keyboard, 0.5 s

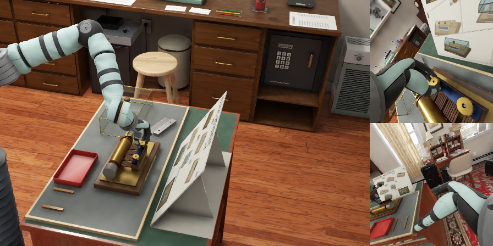R -530 881 825, 49 41 77, 81 11 -58, 81, tips 13 -10 103, 18 89 104, 3 90 105. L -112 995 1261, 0 100 0, -56 0 -83, 18, tips 13 -23 104, 19 -55 105, 3 -53 106. Base. Camera 1894, 2 58 81, 100 -4 0

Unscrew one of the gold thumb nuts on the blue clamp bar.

L> a1 r1 e62 z7 thumb 0 3 0 index 0 -4 0 middle 0 -4 0
